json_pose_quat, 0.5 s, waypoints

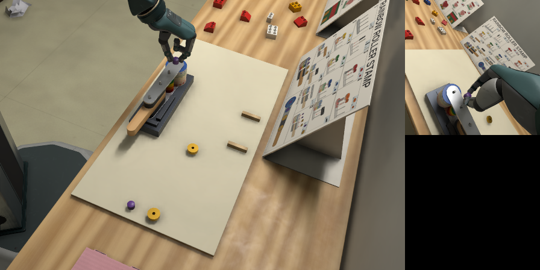R 463 -80 133, -1 0 -100, 97 -22 -1, 4, tips 15 33 124, 16 57 125, 7 45 63. Base. Camera 289 -805 763, 22 59 -78, 97 -24 10
{"arm": {"position": [0.463, -0.080, 0.133], "rotation": [0.002, -0.782, -0.623, 0.005], "gripper": 0.004, "thumb": [0.015, 0.033, 0.124], "index": [0.016, 0.057, 0.125], "middle": [0.007, 0.045, 0.063]}, "base": [0.000, 0.000, 0.000]}

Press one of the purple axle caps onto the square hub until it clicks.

{"arm": {"position": [0.471, -0.052, 0.127], "rotation": [0.004, -0.763, -0.647, 0.001], "gripper": 0.000, "thumb": [0.017, 0.054, 0.116], "index": [0.020, 0.036, 0.116]}}
